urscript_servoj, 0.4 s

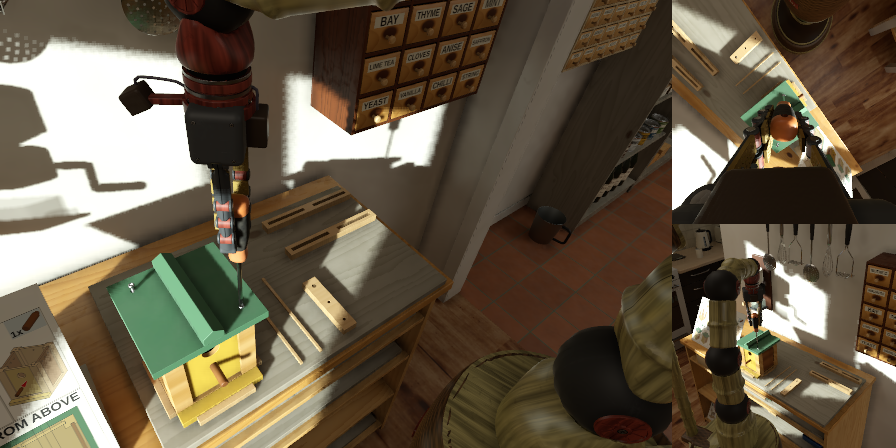R joints -22 -2 15 94 1 73 160, 490 185 361, 0 1 -100, -66 75 1, 31. Torso joints 176. Base. Camera 169 435 739, 41 -62 -67, -78 -62 10
servoj([-0.3766, -0.0387, 0.2623, 1.6390, 0.0089, 1.2705, 2.7927])
rq_move(196)
set_torso([0.176])
set_base([0.000, 0.000, 0.0000])

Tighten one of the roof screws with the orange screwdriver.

servoj([-0.3778, -0.0440, 0.2652, 1.6402, 0.0141, 1.2752, 2.1099])
rq_move(255)
set_base([0.000, 0.000, -0.0004])
